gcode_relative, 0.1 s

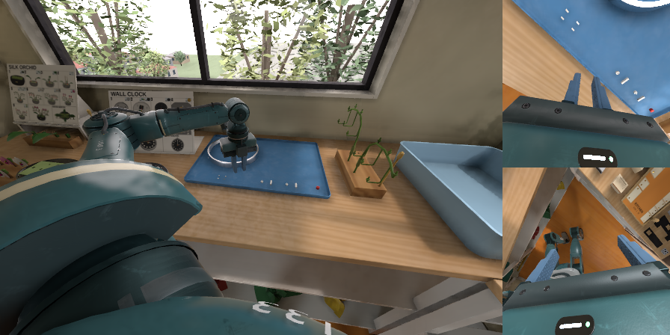R 349 -312 404, 0 0 -100, 0 -100 0, 110. L 406 437 103, 0 1 -100, 92 -40 0, 22. Base. Head 45 38. Camera 90 61 489, 56 56 -62, 71 -71 0

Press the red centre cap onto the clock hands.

T2 G91 G1 X18.8 Y-19.8 Z-0.8 A0.0 B0.1 C-10.6 S21.7
